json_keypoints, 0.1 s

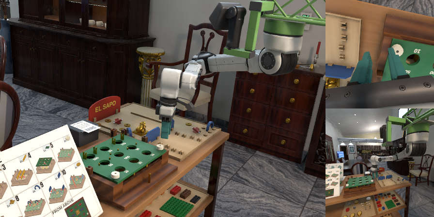R 645 248 139, 0 0 -100, -36 93 0, 34. Base. Camera -3 1368 720, 48 -80 -35, -84 -54 8
{"arm": {"points": [644.9, 247.7, 259.1, 655.0, 222.9, 139.0, 635.3, 273.4, 139.1]}, "base": [0.0, 0.0, 0.000]}

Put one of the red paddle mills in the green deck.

{"arm": {"points": [650.4, 199.9, 253.7, 662.4, 175.2, 133.8, 638.0, 223.6, 133.6]}, "base": [0.0, 0.1, 0.000]}
